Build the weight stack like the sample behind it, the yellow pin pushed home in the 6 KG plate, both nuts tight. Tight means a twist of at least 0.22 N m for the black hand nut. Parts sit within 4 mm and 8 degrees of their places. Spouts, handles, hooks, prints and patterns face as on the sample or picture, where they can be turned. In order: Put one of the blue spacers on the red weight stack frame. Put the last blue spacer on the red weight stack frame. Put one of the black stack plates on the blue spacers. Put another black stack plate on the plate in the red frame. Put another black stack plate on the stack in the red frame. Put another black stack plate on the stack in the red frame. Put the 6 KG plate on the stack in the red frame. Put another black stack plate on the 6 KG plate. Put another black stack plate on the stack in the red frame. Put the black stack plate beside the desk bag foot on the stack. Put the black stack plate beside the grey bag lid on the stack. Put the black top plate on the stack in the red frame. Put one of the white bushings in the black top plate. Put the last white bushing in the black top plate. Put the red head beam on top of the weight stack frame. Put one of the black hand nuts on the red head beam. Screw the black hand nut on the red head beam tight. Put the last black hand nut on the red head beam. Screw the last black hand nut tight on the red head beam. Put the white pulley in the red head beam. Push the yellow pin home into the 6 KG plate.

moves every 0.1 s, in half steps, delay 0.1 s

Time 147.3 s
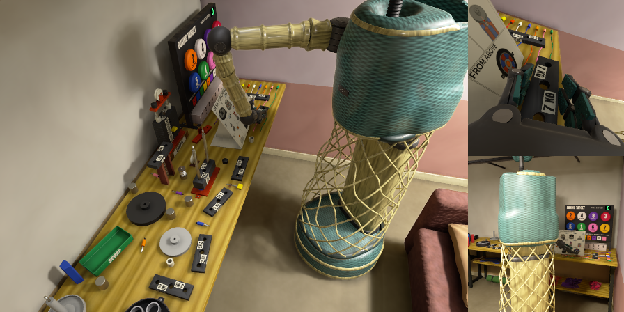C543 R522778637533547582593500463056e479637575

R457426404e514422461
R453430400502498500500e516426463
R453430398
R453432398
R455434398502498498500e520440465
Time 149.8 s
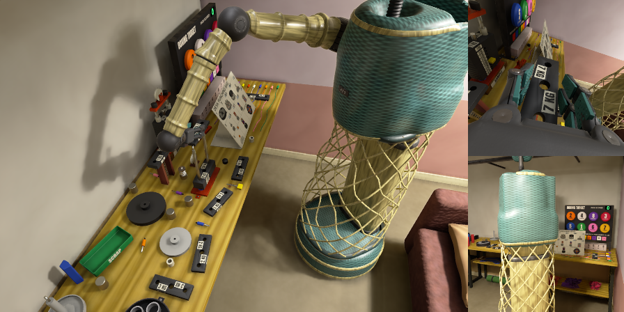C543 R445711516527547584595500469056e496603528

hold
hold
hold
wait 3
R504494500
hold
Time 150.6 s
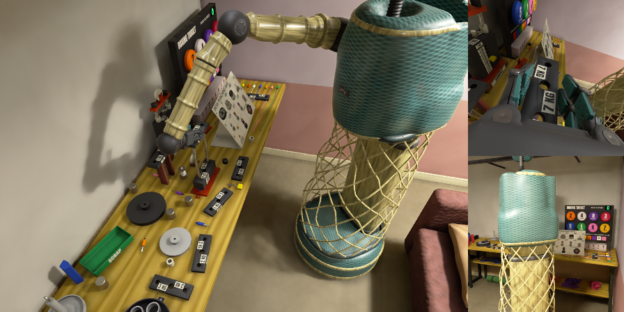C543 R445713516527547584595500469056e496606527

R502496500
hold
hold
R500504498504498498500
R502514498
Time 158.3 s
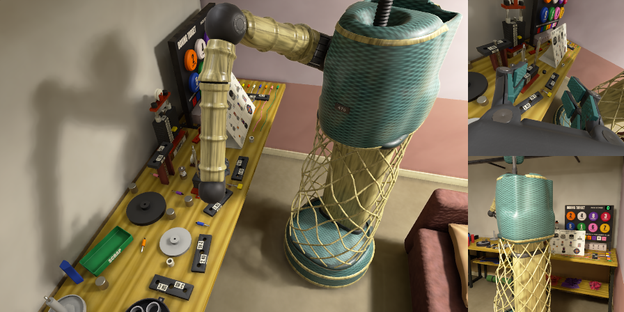C543 R472708449490546588599499511076e493582468

B530502569
B527502564
B524502557
B520501546
R500498504 B516501536
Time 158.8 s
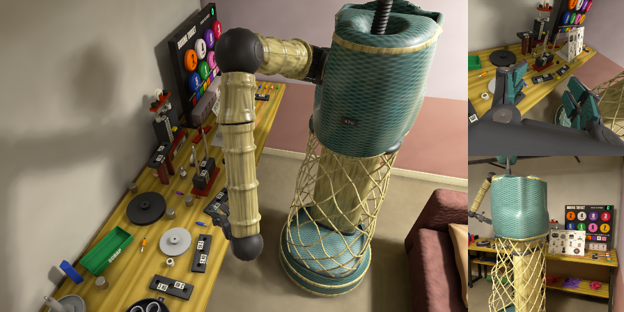C543 R485708402469545584594499535076e502582423

B511501525
B506501514
R498498506 B501501503
B500501495
B500501489
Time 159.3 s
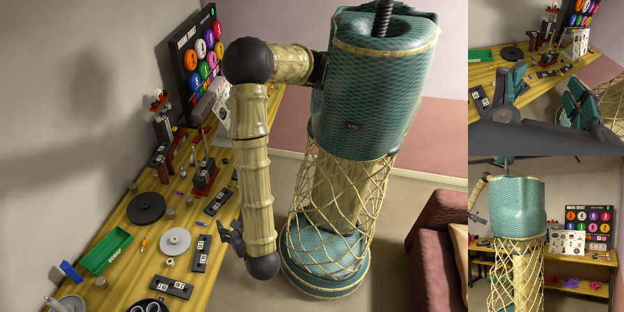C543 R489708391464545582591499541076e506582410

B500501483
B499501477
B500501472
R500498504 B500501467
B500501461
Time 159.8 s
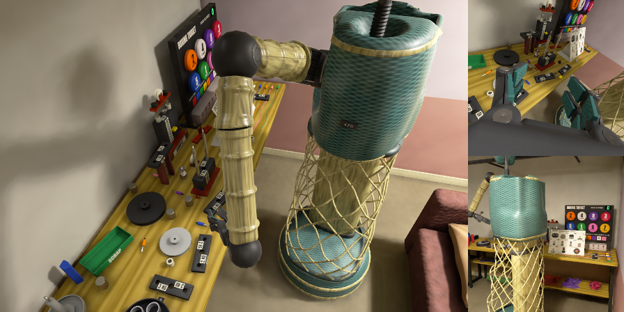C543 R481708402471546584594499533076e500582418

B500500456
R500500502 B500500452
B500500447
B500500442
B500501438
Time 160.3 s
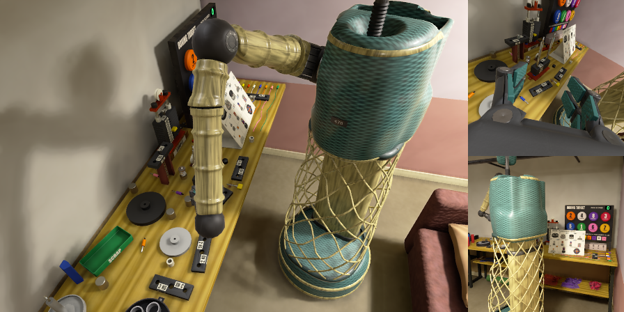C543 R464708428486545588599499516076e487582439

B500501434
B501501431
R500498502 B501501428
B500501425
B500501421
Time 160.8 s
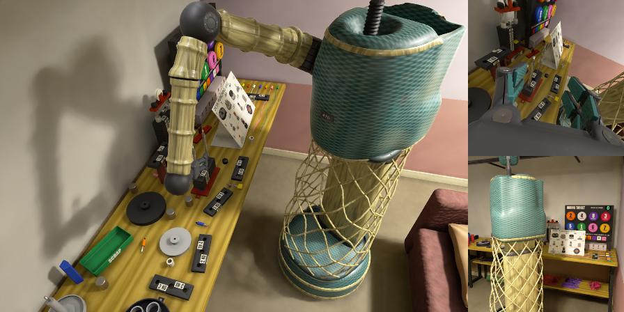C543 R449708470509545589600499490076e474582474

B501501420
B501501417
B501501415
R502500500 B501501415
B500501414
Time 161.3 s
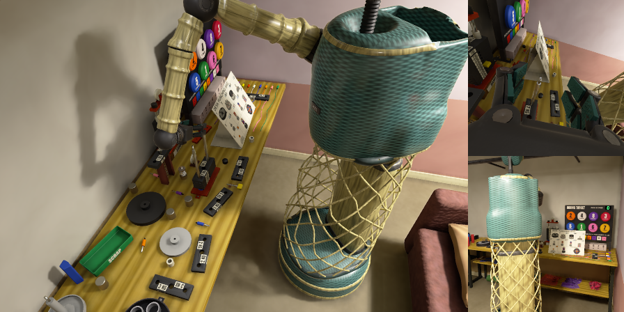C543 R446708522536545582592499460076e471582518

B500501413
B501501414
B501501414
B501501414
B501501415
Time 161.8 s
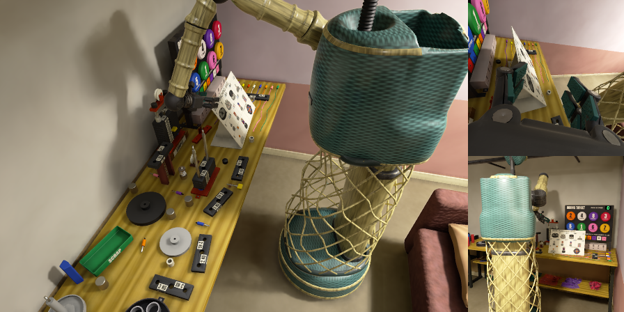C543 R461708576560545566574499433076e483582564

B501501416
B501501418
B501501421
B501501422
B501502425
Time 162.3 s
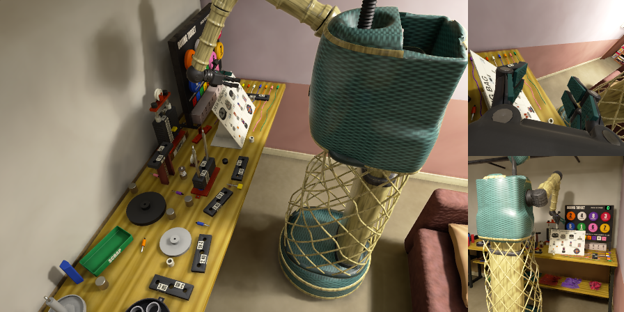C543 R490708620577546544550499413076e508582602

B501502430
B502502432
B502502435
B501502439
B500502444
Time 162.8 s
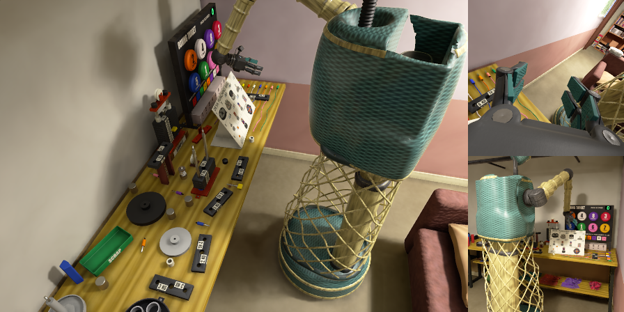C543 R523708649586545523526499404076e536582627

R500498498 B501502449
B501502454
B500502458
B500502463
R500498498 B501502469
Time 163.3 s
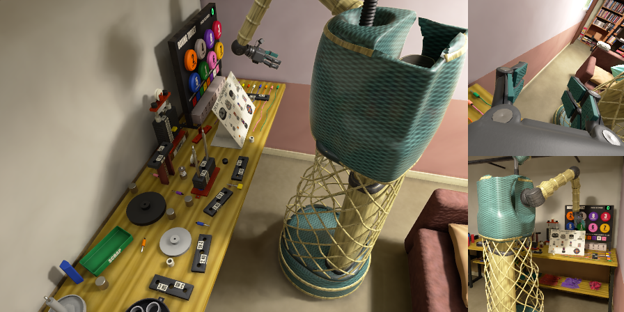C543 R550708663589545507509499400076e561582640

B501502474
B500502479
B500502484
R498500498 B500502491
hold
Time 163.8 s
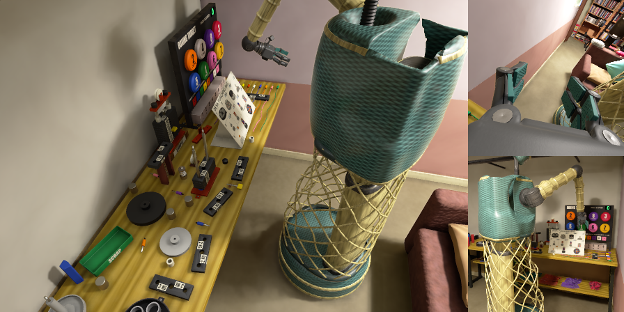C543 R563708668589546500501499400076e573582645

hold
hold
hold
hold
R498506502500514500500 B500500500
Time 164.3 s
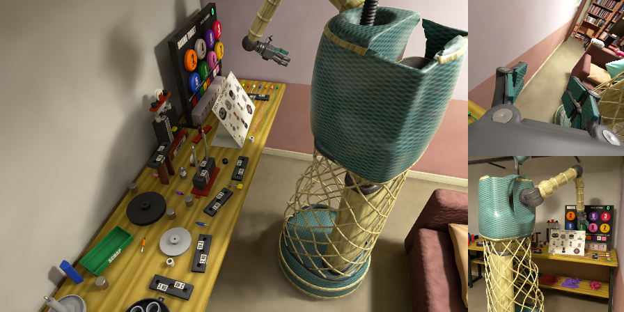C543 R563708668589546500500499400076e574582645

R492512506500532500500
R487524511500550500500
R485530515500564500500e529562557
R485534515500572500500
R483534515500574500500
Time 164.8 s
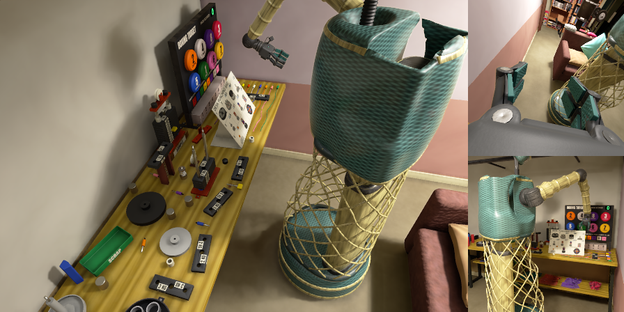C543 R560713671582546465460500408076e577591653

R479538517500572500500
R477540519500572500500
R475544521500574500500e562558553
R475546523500574500500
R475550527500574502500
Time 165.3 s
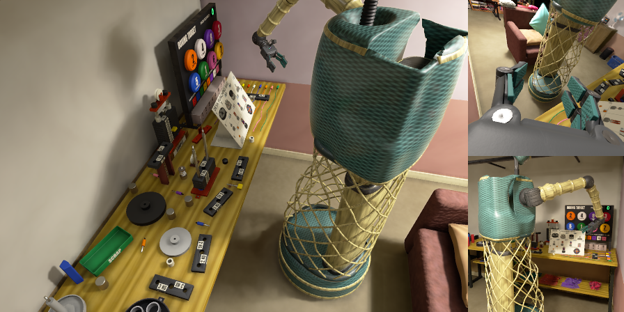C543 R554724676542545421412500453076e589608667

R471554527502574502500
R469556529502574500500
R467558530500574500500
R466560534500576500500
R466562536502576500500
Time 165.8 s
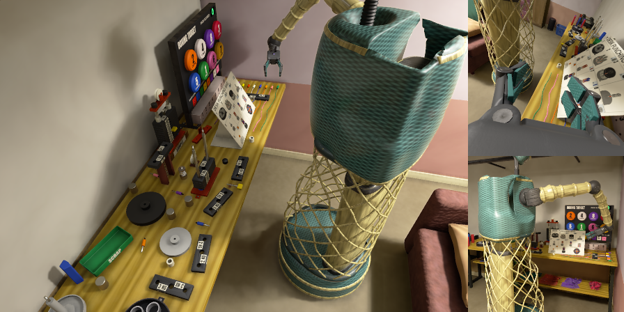C543 R545739684484545412402499518076e606620678

R466560536502576500500
R466556536502574500500
R466556536502574500500
R466554536502574502500
R468552539502576502500
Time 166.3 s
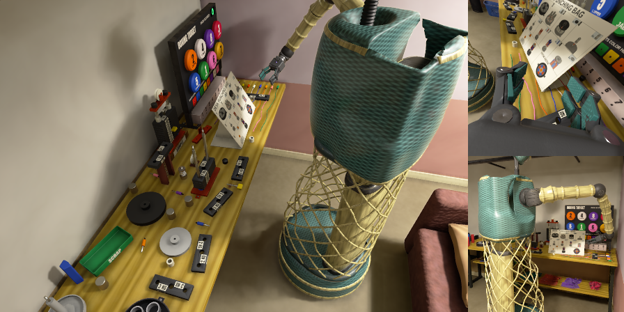C543 R536754695433545442434499576076e625629683

R470552539500576500500
R472550535500572500500
R475548531502566500500
R481540525502554498500
R487534517500540498500
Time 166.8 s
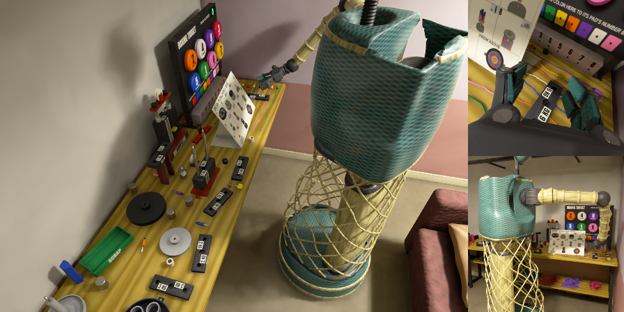C543 R528768704411545493492499600076e647645686

R489528512500532500500
R489528512500528500500
R491528512500526500500
R492530508500522500500
R494532504502516500500
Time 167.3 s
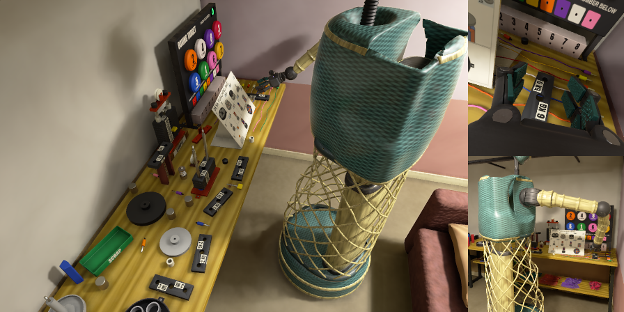C543 R526776709413546517519500598076e660664683

R494520502
R498508498500502500500
hold
hold
hold
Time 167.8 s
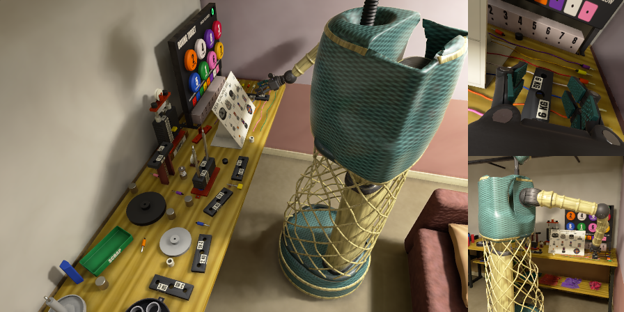C543 R525780709414545522524500597076e658667683

hold
R498498498
R496498498
hold
hold
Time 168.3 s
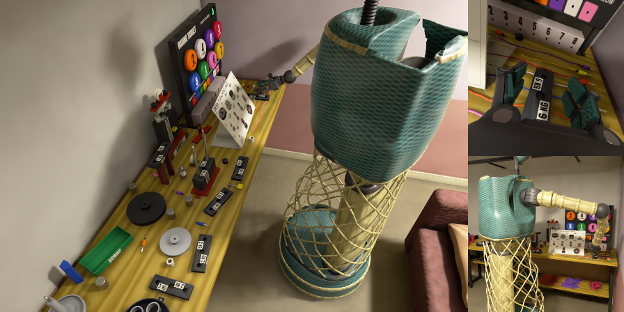C543 R525780709413545522524500597076e657667683

hold
R500512498
R502526498
R500540498
R500544500
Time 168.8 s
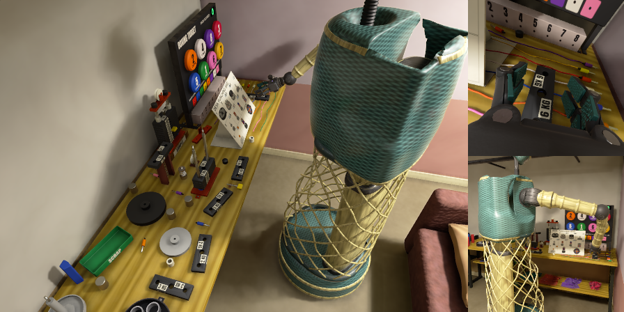C543 R525784709413545522524500597076e656669683

R500538498
R500522500
R500510500
hold
hold
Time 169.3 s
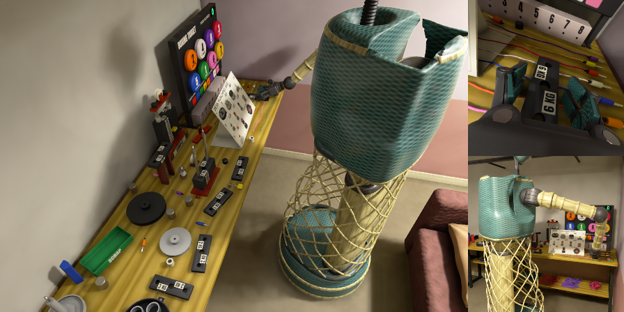C543 R525791709413545522524500597076e653675682

R500498500500500500460
R500500498500500500460
R498500498500500500460
R498500498500500500460
R498500498500500500490
R498500498500500500490
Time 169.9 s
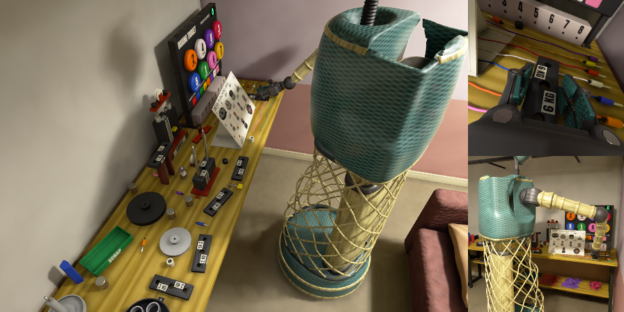C543 R525791709413545522524500597056e653675682

R498500498500500500490
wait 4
R500486498e512496501
R502468498
R512438497
R531416489
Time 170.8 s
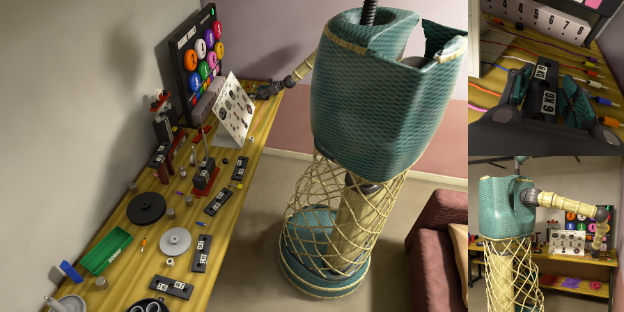C543 R526788709414546521524500597056e655673682

R559412481
R579420476
R581428476
R569432477
R549446482e571474485
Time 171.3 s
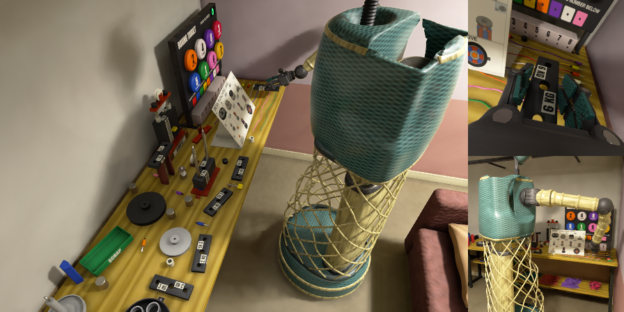C543 R543768704414546522524500597056e675658682

R529464487
R514480493
R504488498502500502500
hold
hold
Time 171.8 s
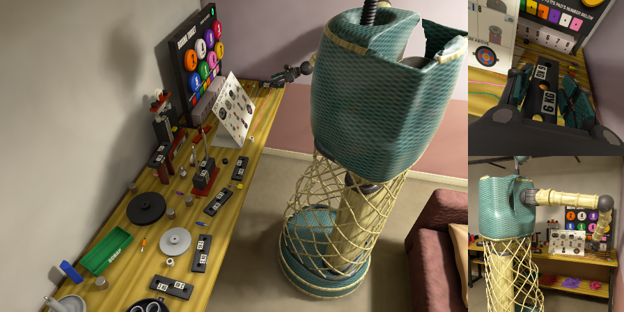C543 R549763702414546521524500597056e686653680

hold
hold
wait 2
R502492496
hold
hold
